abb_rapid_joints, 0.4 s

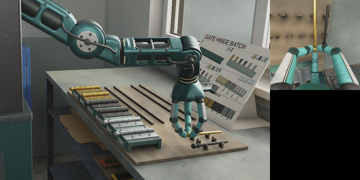R joints 104 52 39 29 -80 101, -38 -573 54, -18 0 -98, -86 48 16, 9, tips 0 -13 152, 12 7 151, -11 6 151. Torso joints 725. Base. Camera -1002 5 476, 89 -37 -26, -38 -93 5
MoveAbsJ [104.3,52.4,39.5,29.3,-80.1,100.6], vmax, fine, tool0;
g_MoveTo 9.5;
Set_thumb [0.0,-13.0,151.6];
Set_index [11.7,6.8,151.4];
Set_middle [-10.9,6.3,151.3];
Set_torso [724.8];
Set_base [0.0,0.0,0.0];

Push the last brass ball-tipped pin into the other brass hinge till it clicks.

MoveAbsJ [102.5,44.4,62.0,31.1,-92.1,110.1], vmax, fine, tool0;
g_MoveTo 25.1;
Set_thumb [0.0,15.1,132.6];
Set_index [-21.3,-13.2,122.4];
Set_middle [22.1,-12.7,123.3];
